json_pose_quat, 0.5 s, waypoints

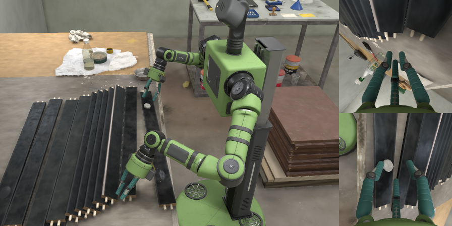R 363 -270 81, 43 35 -83, 64 53 56, 58. L 553 346 73, 57 30 -77, -67 -37 -64, 19. Camera 587 1190 1011, -19 -80 -57, -98 21 3
{"right": {"position": [0.363, -0.270, 0.081], "rotation": [0.126, 0.406, 0.866, 0.264], "gripper": 0.058}, "left": {"position": [0.553, 0.346, 0.073], "rotation": [0.289, -0.809, 0.480, -0.179], "gripper": 0.019}}

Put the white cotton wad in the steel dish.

{"right": {"position": [0.372, -0.262, 0.038], "rotation": [0.125, 0.407, 0.865, 0.264]}}
